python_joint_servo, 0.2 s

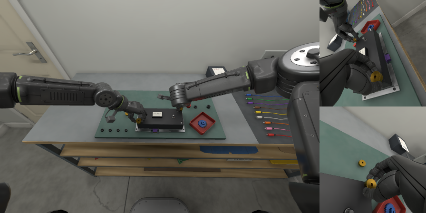R joints 105 24 -124 108 58 -75 121, 531 -100 91, 1 1 -100, 89 -45 1, 18, tips 14 24 104, 20 53 105, 5 56 106, -8 35 48, -18 34 43. L joints 107 46 -127 114 103 -27 -19, 457 99 91, 1 2 -100, -28 96 1, 19, tips 13 -24 104, 20 -56 105, 5 -55 105, -9 -36 47, -18 -35 43. Torso joints 741. Base. Head 0 49. Camera 134 0 558, 66 0 -75, 0 -100 0
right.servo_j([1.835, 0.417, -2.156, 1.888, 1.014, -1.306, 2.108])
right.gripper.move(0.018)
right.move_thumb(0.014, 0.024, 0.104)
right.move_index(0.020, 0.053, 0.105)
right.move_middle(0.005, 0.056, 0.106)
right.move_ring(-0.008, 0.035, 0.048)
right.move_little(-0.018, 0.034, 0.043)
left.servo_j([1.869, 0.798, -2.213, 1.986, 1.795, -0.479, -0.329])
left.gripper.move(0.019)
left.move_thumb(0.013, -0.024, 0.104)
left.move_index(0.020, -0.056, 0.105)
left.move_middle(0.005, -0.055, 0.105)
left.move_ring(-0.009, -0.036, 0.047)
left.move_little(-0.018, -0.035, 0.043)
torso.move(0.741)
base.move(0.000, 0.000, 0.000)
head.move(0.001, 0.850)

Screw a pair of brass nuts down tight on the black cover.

right.servo_j([1.888, 0.230, -2.237, 1.719, 1.340, -1.419, 2.432])
right.gripper.move(0.003)
right.move_thumb(0.013, 0.034, 0.101)
right.move_index(0.019, 0.046, 0.104)
right.move_middle(0.005, 0.046, 0.102)
right.move_ring(-0.008, 0.035, 0.047)
right.move_little(-0.018, 0.035, 0.042)
left.servo_j([1.674, 0.770, -1.963, 1.779, 2.172, -0.846, -1.100])
left.gripper.move(0.004)
left.move_thumb(0.012, -0.037, 0.101)
left.move_index(0.019, -0.049, 0.104)
left.move_middle(0.004, -0.047, 0.103)
left.move_ring(-0.009, -0.035, 0.047)
head.move(0.000, 0.850)
